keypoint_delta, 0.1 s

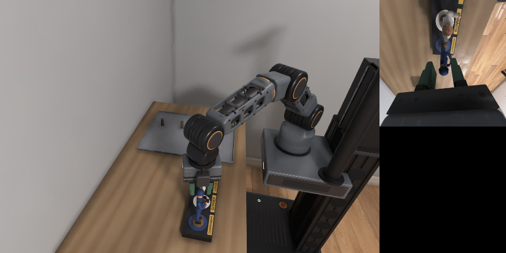R 43 507 426, 1 100 1, 100 -1 6, 35. Base. Camera 683, 2 58 81, 100 -3 0

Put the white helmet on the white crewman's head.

R500495500 B500500500
